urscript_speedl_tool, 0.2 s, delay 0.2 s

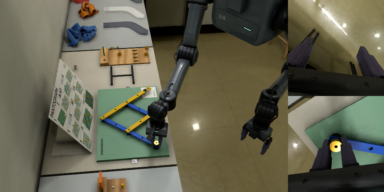R 54 1168 954, 0 100 0, -98 0 19, 23. L 474 1092 882, 0 100 0, 65 0 -76, 94. Base. Camera 1220, 0 67 74, 100 0 0

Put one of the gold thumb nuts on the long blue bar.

speedl(in_tool([0.000, 0.000, 0.000, 0.00, 0.00, 0.00]), a=5) # right
rq_move(155) # right
speedl(in_tool([0.000, 0.000, 0.000, 0.00, 0.00, 0.00]), a=5) # left
rq_move(0) # left
set_base([0.000, 0.000, 0.00])
